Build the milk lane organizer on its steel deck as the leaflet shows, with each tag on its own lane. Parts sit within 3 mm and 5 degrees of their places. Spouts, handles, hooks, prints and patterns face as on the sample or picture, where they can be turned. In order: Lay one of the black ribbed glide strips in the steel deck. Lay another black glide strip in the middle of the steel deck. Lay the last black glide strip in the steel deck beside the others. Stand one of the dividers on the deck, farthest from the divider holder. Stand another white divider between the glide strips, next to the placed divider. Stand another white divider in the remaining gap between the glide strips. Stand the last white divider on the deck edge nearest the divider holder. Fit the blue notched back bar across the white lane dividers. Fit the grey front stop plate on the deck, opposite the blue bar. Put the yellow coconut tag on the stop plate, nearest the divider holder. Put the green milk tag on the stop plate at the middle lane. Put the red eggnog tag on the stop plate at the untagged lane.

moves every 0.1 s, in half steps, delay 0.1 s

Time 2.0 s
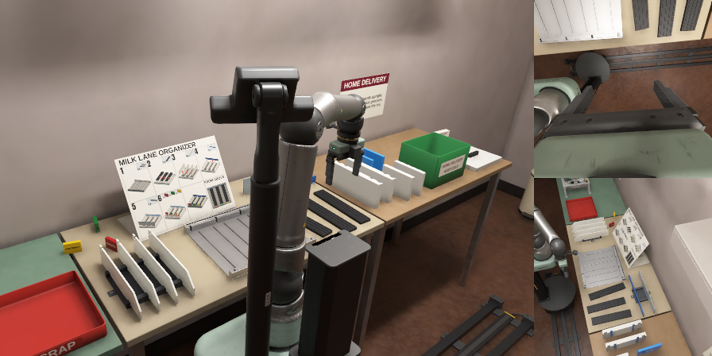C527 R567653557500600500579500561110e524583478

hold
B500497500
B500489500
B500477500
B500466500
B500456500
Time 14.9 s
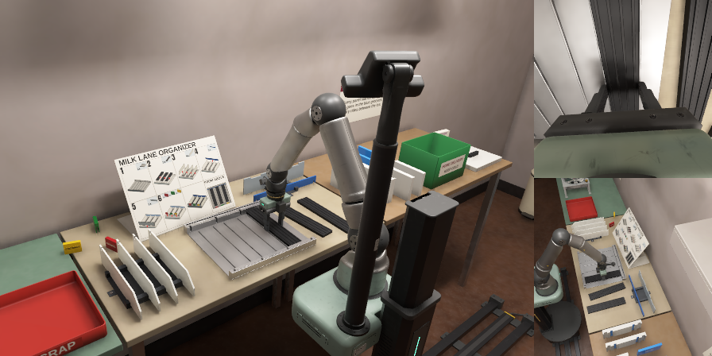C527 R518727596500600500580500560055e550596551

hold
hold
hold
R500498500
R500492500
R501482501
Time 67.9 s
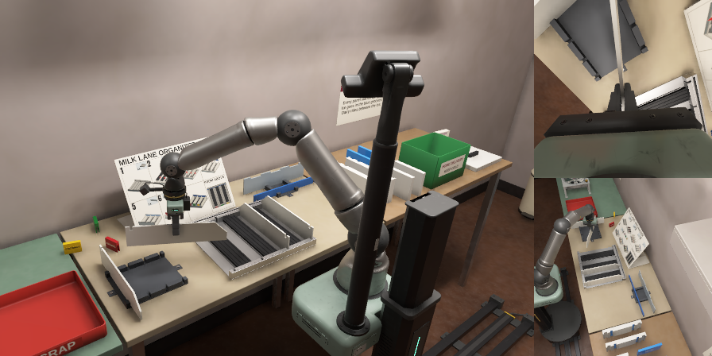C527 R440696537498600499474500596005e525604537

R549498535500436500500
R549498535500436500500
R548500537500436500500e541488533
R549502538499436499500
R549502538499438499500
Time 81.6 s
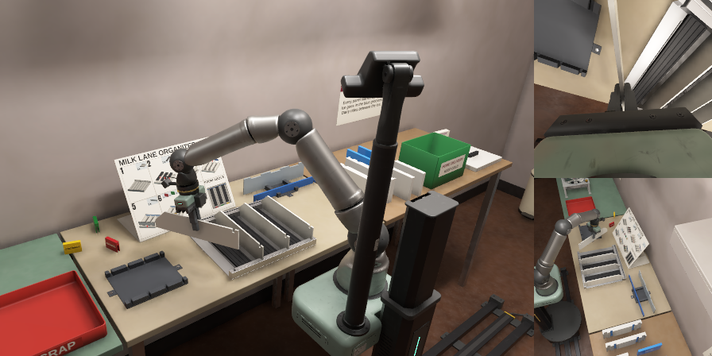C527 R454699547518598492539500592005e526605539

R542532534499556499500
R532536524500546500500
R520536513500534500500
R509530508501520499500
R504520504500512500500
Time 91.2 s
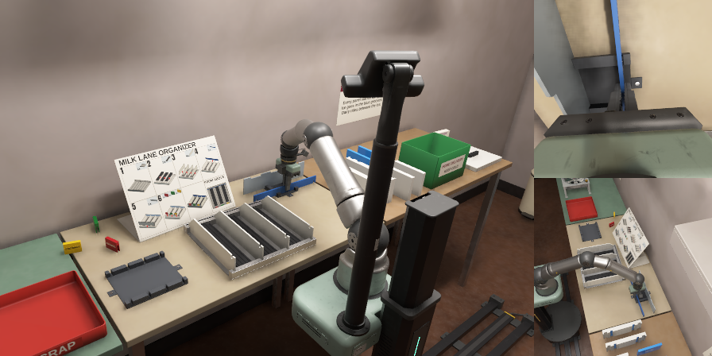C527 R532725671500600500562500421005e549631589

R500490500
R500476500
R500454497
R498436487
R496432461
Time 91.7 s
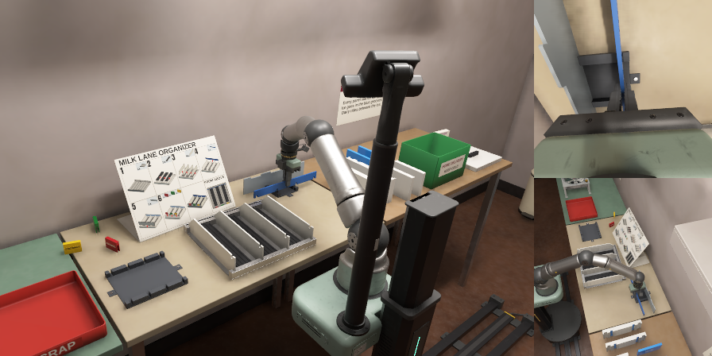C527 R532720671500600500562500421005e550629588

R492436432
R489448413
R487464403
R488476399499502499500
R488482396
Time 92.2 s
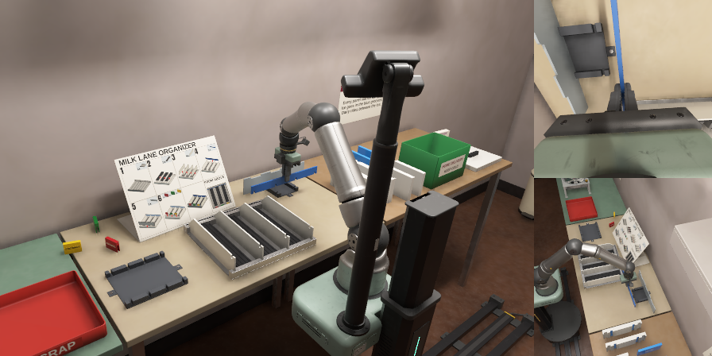C527 R530705652500600501562501421005e550609572

R486488394
R486490394
R487492397
R485496396
R486498394
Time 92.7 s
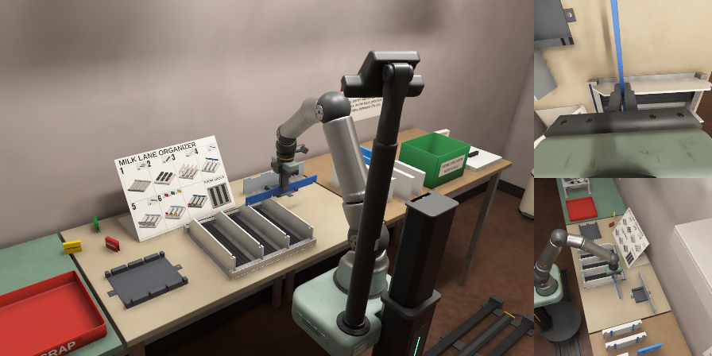C527 R525701620500600500561500421005e553595551

R486500394500502500500
R488500396
R488500396
R486500394
R485502396
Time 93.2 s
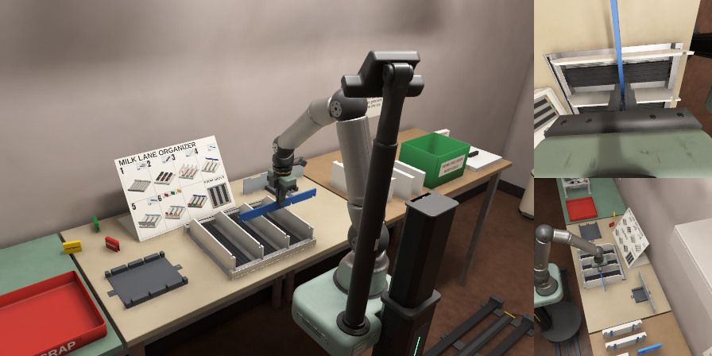C527 R522701591500600501560501420005e560586534

R485502396
R487504397
R488506401499502501500
R490508411
R492508430
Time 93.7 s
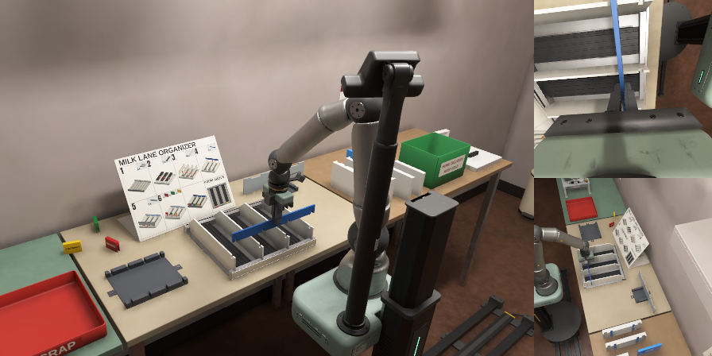C527 R518702563500600501559501420005e569583522

R494508448
R495510468
R497508483
R498504493
hold
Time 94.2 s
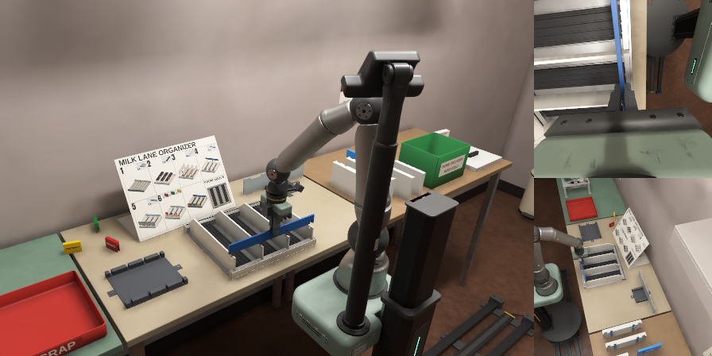C527 R516705553500600500559500419005e571582519

hold
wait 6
R500502500
R500508500
R500510500
R500510500
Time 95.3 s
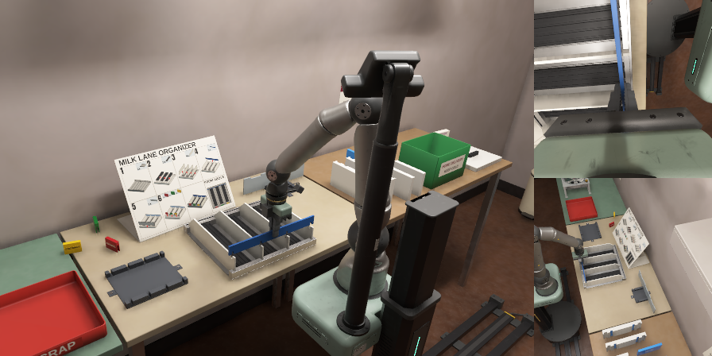C527 R516706553500600500559500420005e570582519

R500512500
R500512500
R500510500
R500510500
R499510501
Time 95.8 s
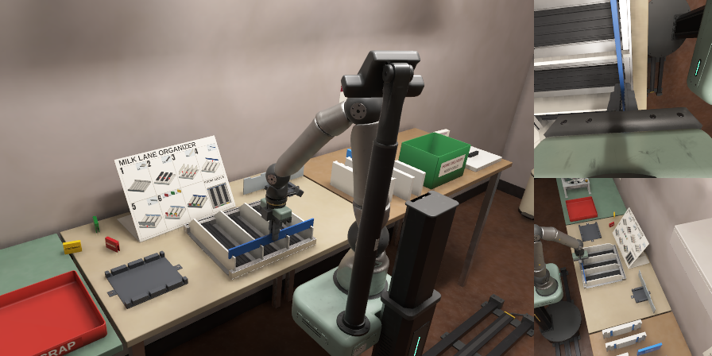C527 R516709553500600500559500420005e568583520

R499510501
R500510500
R500510500
R500510500
R500512500
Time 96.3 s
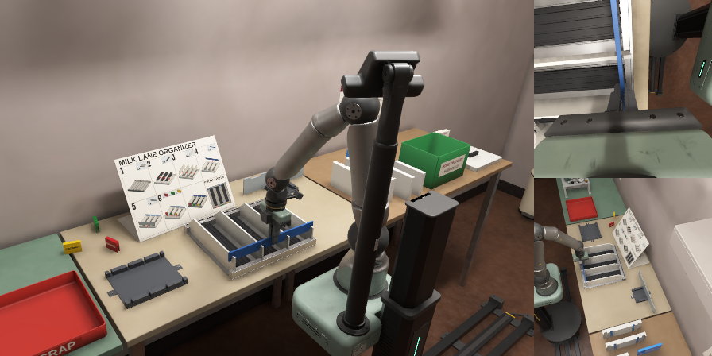C527 R516712553500600500559500420005e565583521

R500510500
hold
hold
R500500500
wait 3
R500500500500500500535
hold
hold
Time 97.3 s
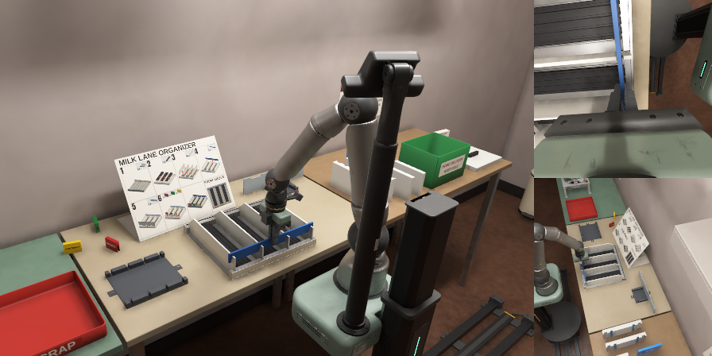C527 R516713553500600500559500420005e564584522

hold
R500498500
R500492500
R501480501
R500456506
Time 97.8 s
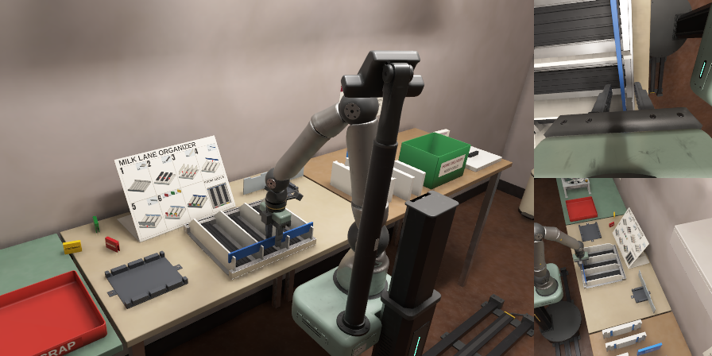C527 R516712553500600500559500420040e565583522

R501440520501500499500
R503440552501500496500
R503450582503500494500
R501464599505498494500
R502474603507498493500
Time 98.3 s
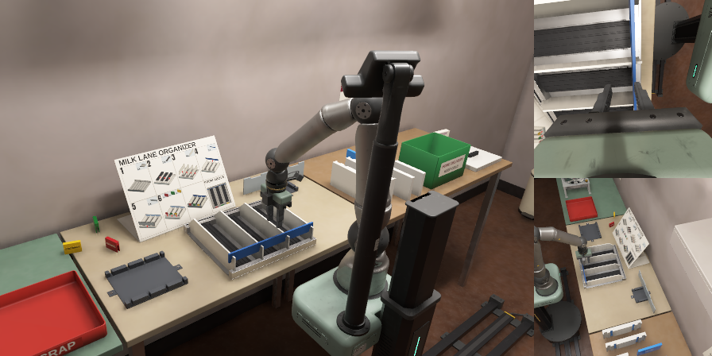C527 R517698564502600502559500420040e571582520

R502482606505500491500
R502488606505500491500
R502492606508500491500
R502494606508500491500
R504494607508500491500
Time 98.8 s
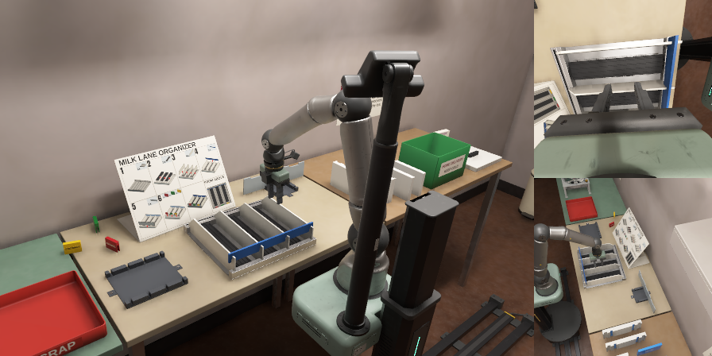C527 R517693593509599507560500420040e560586530

R504496607508498491500
R504498607510498490500
R504500607510500490500
R502500606508500491500
R502500606508500491500
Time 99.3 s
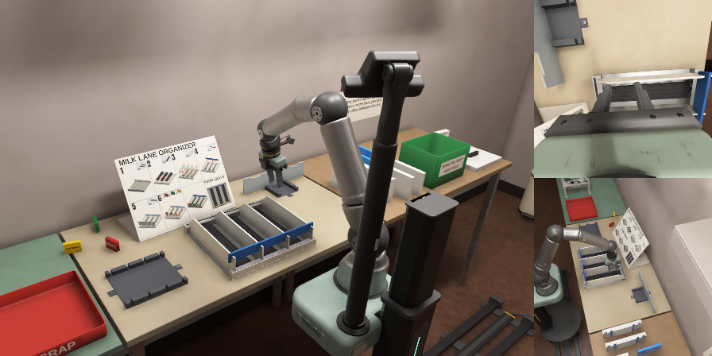C527 R519692619518598513561500420040e548594545

R504502607508498491500
R504504607508498491500
R504504607508500491500
R502506606508500491500
R502510606507498493500
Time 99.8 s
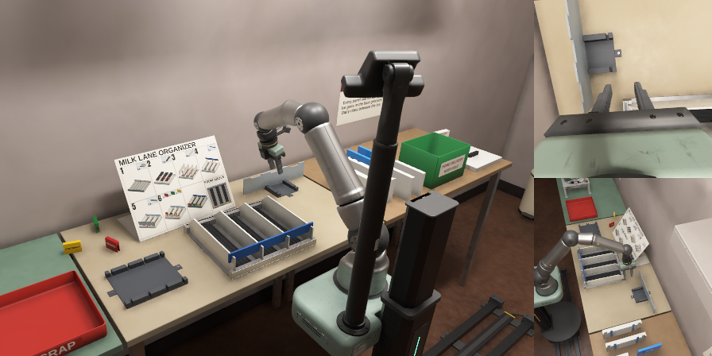C527 R520693652527594520561500421040e539608562

R501512605507498493500
R501516602507500493500
R502520592505500494500
R503524573504498496500
R502526554
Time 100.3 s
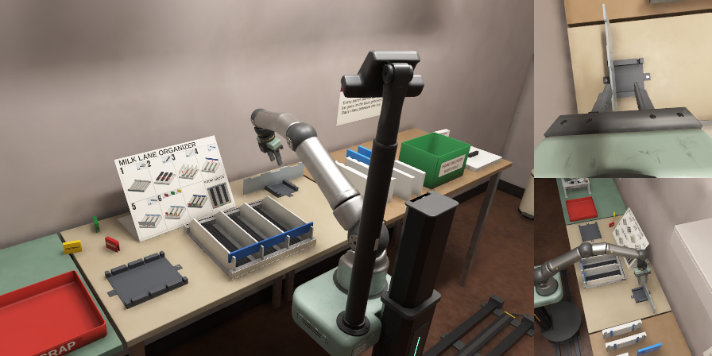C527 R520697680533591525561499421040e536632582

R500524530504500498500
R499518513
R497506503
hold
hold
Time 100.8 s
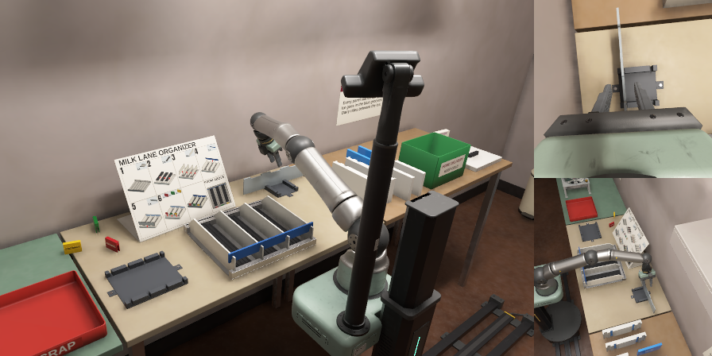C527 R521702688535590527561500421040e536644589

hold
R500510500
R500524500
R500544500
R500556500
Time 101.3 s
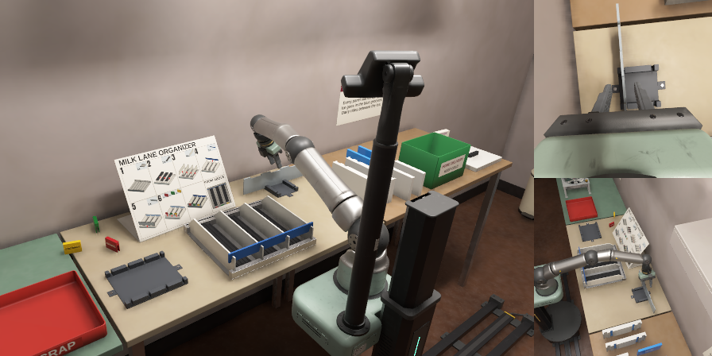C527 R521704688535590527561500421040e536644589

R500554500
R500542500
R500528500
R500518500
R499510499
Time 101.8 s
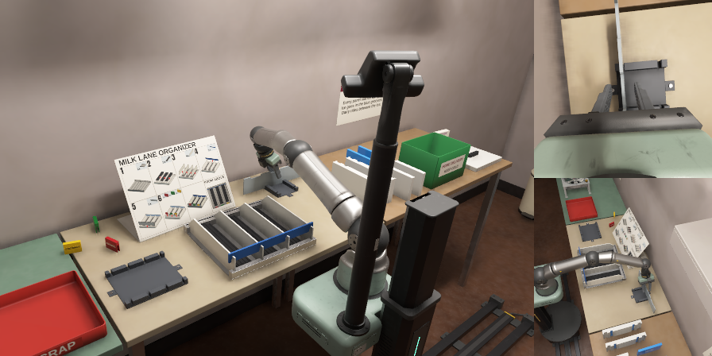C527 R521717688535590527561500421040e534648590

hold
hold
hold
R501500501500500500460
hold
R500500500
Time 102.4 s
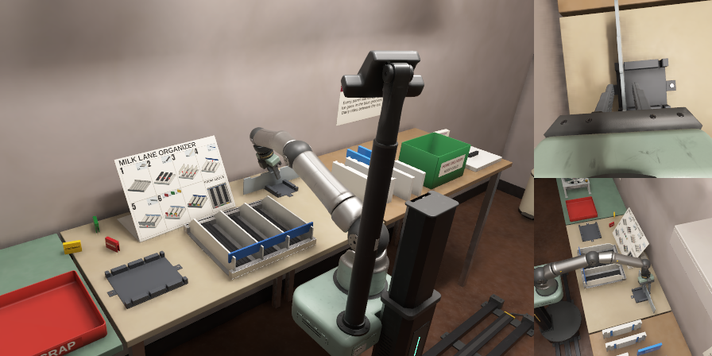C527 R521718688535590527561500421017e534648590

hold
hold
hold
R500494500
R500486500
R500468497
